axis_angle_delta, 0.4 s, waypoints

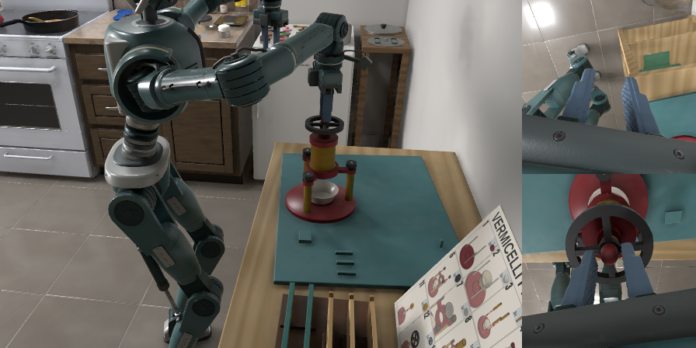R 461 -222 1122, -1 0 -100, 1 -100 0, 27. L 367 337 1134, 0 0 -100, 82 -58 0, 31. Base. Camera 249 -1336 1608, 4 86 -50, 100 -5 -1

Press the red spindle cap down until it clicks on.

right position: 0.0 0.0 -0.7; rotation: 0.42 -0.90 0.08 0.4; gripper: 0.0
left position: 0.0 0.0 0.0
base: 0.0 0.0 0.0
